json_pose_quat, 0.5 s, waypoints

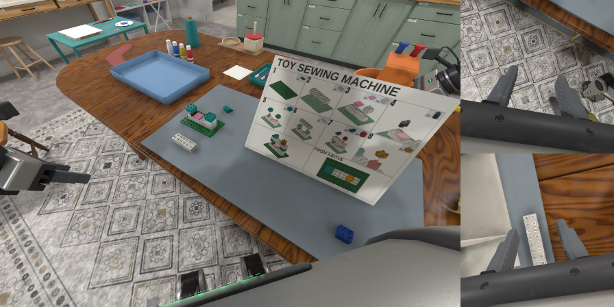R 423 -605 150, 39 34 -86, 66 -75 0, 54. L 385 276 162, 35 -25 -90, -58 -82 0, 54. Base. Head -14 52. Camera 113 -18 484, 60 -15 -79, -24 -97 0
{"right": {"position": [0.423, -0.605, 0.150], "rotation": [0.093, -0.900, -0.343, -0.251], "gripper": 0.054}, "left": {"position": [0.385, 0.276, 0.162], "rotation": [0.067, 0.930, -0.295, 0.208], "gripper": 0.054}, "base": [0.000, 0.000, 0.000], "head": [-0.241, 0.908]}

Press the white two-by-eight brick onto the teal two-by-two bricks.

{"right": {"position": [0.395, -0.600, 0.077], "rotation": [0.093, -0.901, -0.349, -0.242]}}
